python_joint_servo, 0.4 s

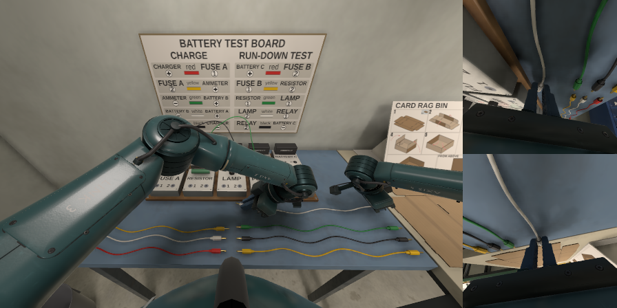R joints 92 67 -115 106 -125 95 -45, 411 -477 25, -1 -64 -77, 100 -1 0, 10. L joints 94 -20 -117 71 -90 99 -21, 413 -47 26, 22 57 -79, -94 35 -1, 11. Torso joints 349. Base. Head 0 38. Camera 116 0 470, 79 0 -62, 0 -100 0
right.servo_j([1.610, 1.166, -2.009, 1.850, -2.178, 1.665, -0.781])
right.gripper.move(0.010)
left.servo_j([1.643, -0.351, -2.046, 1.240, -1.577, 1.735, -0.365])
left.gripper.move(0.011)
torso.move(0.349)
base.move(0.000, 0.000, 0.000)
head.move(0.002, 0.664)

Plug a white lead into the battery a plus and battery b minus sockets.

right.servo_j([1.710, 1.224, -1.885, 1.876, -2.009, 1.699, -0.824])
right.gripper.move(0.000)
left.servo_j([1.765, -0.169, -1.918, 1.419, -1.537, 1.694, -0.240])
left.gripper.move(0.000)
head.move(0.001, 0.662)
